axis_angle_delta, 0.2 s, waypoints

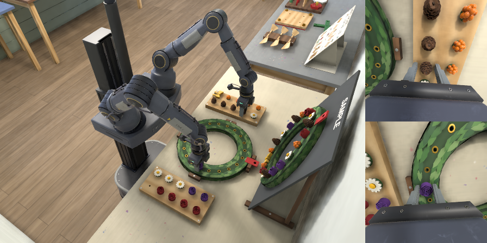R 466 -152 41, 0 0 -100, 1 100 0, 33. L 500 274 43, 0 1 -100, 0 100 1, 45. Base. Camera 826 -769 1105, -39 56 -73, 85 53 -5

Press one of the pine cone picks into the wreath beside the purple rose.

right position: 0.0 0.0 -0.7; rotation: 0.78 0.62 0.00 0.2; gripper: 2.1
left position: 0.0 0.0 0.0; gripper: 2.0
base: 0.0 0.0 0.0
